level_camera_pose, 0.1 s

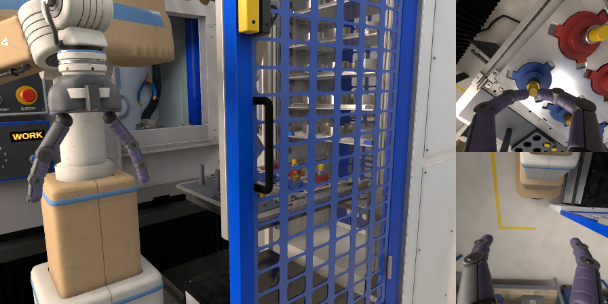R -192 120 471, 0 100 0, 81 0 59, 126, tips 0 -74 146, 0 74 147. L 59 240 1195, 0 100 0, 99 0 -11, 11, tips 0 15 130, 0 -12 131. Base. Camera 304, 0 17 99, 100 2 0
R452530368500600500581500559126t500500500i500500500 L515560549500600500599500489011t500500500i500500500 B500500500

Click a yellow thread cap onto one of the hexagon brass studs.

L515560549500600500599500489018t500504500i500495500
